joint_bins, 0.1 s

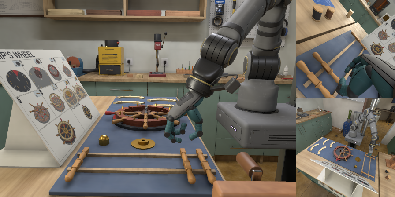R joints -78 27 -31 107 -9 32 55, 368 328 63, -20 -1 -98, 98 7 -20, 8, tips 15 25 90, 15 54 92, 6 37 62. Torso joints 579. Base. Camera 450 808 268, 1 -98 -21, -100 -2 1

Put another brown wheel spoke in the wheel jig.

128 131 128 127 129 127 131 27 128 128 128 128 128 128 128 128 128 128 128 128 128
